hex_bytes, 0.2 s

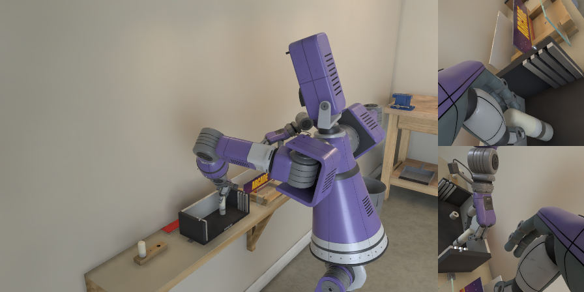R 201 678 1642, -35 93 14, -92 -31 -24, 44, tips 15 17 124, 24 76 125, 6 76 125, -10 40 66. L -10 848 1559, -20 97 17, -34 9 -93, 20, tips 16 -28 124, 24 -64 125, 7 -64 125, -10 -42 56. Base. Camera 941, -1 36 93, 100 3 0

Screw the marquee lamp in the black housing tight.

8008008008008008008A18008008008008008008008008008008008008057F57FA8077FCD05F0D800800800800800800800800800800800800800800800
